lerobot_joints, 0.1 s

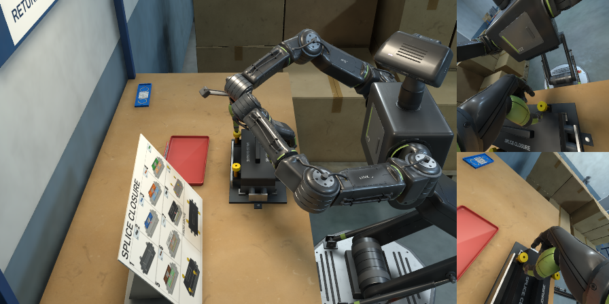R joints 124 -1 -122 61 112 -112 138, 524 -87 129, -1 0 -100, -4 -100 0, 24, tips 15 20 124, 16 74 125, 6 44 74, -10 40 66, -21 39 60. L joints 103 27 -82 83 138 -105 -85, 391 81 126, 0 0 -100, 90 44 0, 24, tips 15 -20 124, 16 -74 125, 6 -44 74, -10 -40 66, -21 -39 60. Torso joints 240. Base. Camera 490 1133 996, 4 -78 -63, -100 -3 -2
{"right_j1.pos": 124.0, "right_j2.pos": -1.3, "right_j3.pos": -122.1, "right_j4.pos": 60.5, "right_j5.pos": 112.0, "right_j6.pos": -111.7, "right_j7.pos": 138.0, "right_grip.pos": 25, "right_thumb_x.pos": 15.1, "right_thumb_y.pos": 20.0, "right_thumb_z.pos": 124.4, "right_index_x.pos": 15.5, "right_index_y.pos": 74.0, "right_index_z.pos": 125.2, "right_middle_x.pos": 6.2, "right_middle_y.pos": 43.6, "right_middle_z.pos": 74.1, "right_ring_x.pos": -10.0, "right_ring_y.pos": 40.3, "right_ring_z.pos": 66.3, "right_little_x.pos": -21.0, "right_little_y.pos": 39.5, "right_little_z.pos": 60.0, "left_j1.pos": 102.6, "left_j2.pos": 26.7, "left_j3.pos": -82.0, "left_j4.pos": 83.2, "left_j5.pos": 138.2, "left_j6.pos": -104.9, "left_j7.pos": -85.3, "left_grip.pos": 25, "left_thumb_x.pos": 15.1, "left_thumb_y.pos": -20.0, "left_thumb_z.pos": 124.4, "left_index_x.pos": 15.6, "left_index_y.pos": -74.0, "left_index_z.pos": 125.2, "left_middle_x.pos": 6.1, "left_middle_y.pos": -43.6, "left_middle_z.pos": 74.1, "left_ring_x.pos": -10.0, "left_ring_y.pos": -40.5, "left_ring_z.pos": 66.2, "left_little_x.pos": -21.0, "left_little_y.pos": -39.5, "left_little_z.pos": 60.0, "t1.pos": 239.9, "forward.pos": 0.0, "left.pos": 0.0, "turn_left.pos": 0.0}

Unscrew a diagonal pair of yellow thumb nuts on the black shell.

{"right_j1.pos": 123.6, "right_j2.pos": -1.6, "right_j3.pos": -122.4, "right_j4.pos": 60.3, "right_j5.pos": 112.2, "right_j6.pos": -112.0, "right_j7.pos": 139.5, "right_grip.pos": 21, "right_thumb_x.pos": 15.1, "right_thumb_y.pos": 22.0, "right_thumb_z.pos": 123.4, "right_index_x.pos": 15.5, "right_index_y.pos": 69.0, "right_index_z.pos": 124.2, "right_middle_x.pos": 6.4, "right_middle_y.pos": 43.6, "right_middle_z.pos": 74.4, "right_ring_x.pos": -10.0, "right_ring_y.pos": 40.3, "right_ring_z.pos": 66.4, "right_little_x.pos": -21.0, "right_little_y.pos": 39.5, "right_little_z.pos": 59.0, "left_j1.pos": 102.6, "left_j2.pos": 26.7, "left_j3.pos": -81.9, "left_j4.pos": 83.3, "left_j5.pos": 138.3, "left_j6.pos": -104.8, "left_j7.pos": -85.1, "left_grip.pos": 21, "left_thumb_x.pos": 15.1, "left_thumb_y.pos": -22.0, "left_thumb_z.pos": 123.4, "left_index_x.pos": 15.6, "left_index_y.pos": -69.0, "left_index_z.pos": 124.3, "left_middle_x.pos": 6.3, "left_middle_y.pos": -43.8, "left_middle_z.pos": 74.3, "left_ring_x.pos": -10.1, "left_ring_y.pos": -40.6, "left_ring_z.pos": 66.4, "left_little_x.pos": -21.5, "left_little_y.pos": -38.7, "left_little_z.pos": 60.5, "t1.pos": 240.0, "forward.pos": 0.0, "left.pos": -0.1, "turn_left.pos": 0.0}
